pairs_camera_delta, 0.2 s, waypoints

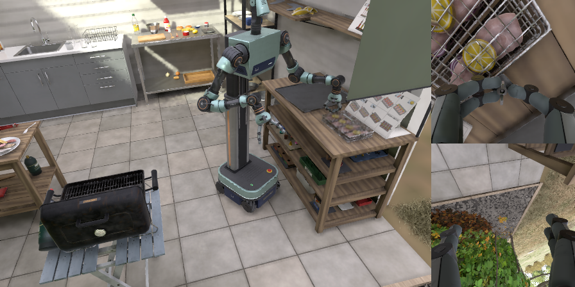R 321 -43 1586, 44 89 13, 90 -45 -2, 126, tips 0 -75 146, 12 74 147, -12 74 147. L 846 -233 1998, 6 81 58, -87 -25 44, 9, tips 0 15 130, 12 -11 131, -12 -12 131. Base. Camera 1870, -6 -81 -58

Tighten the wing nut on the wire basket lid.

R: position x=+0 y=+0 z=+0 thumb thumb_x=+0 thumb_y=+0 thumb_z=+0 index index_x=+0 index_y=+0 index_z=+0 middle middle_x=+0 middle_y=+0 middle_z=+0 | L: position x=+0 y=+3 z=+2 rotation rx=+1.1 ry=+15.0 rz=+10.8 grip=-4 thumb thumb_x=+0 thumb_y=-4 thumb_z=-1 index index_x=+0 index_y=+2 index_z=+0 middle middle_x=+0 middle_y=-2 middle_z=-1 | base forward=+0 left=+0 turn_left=+0.0
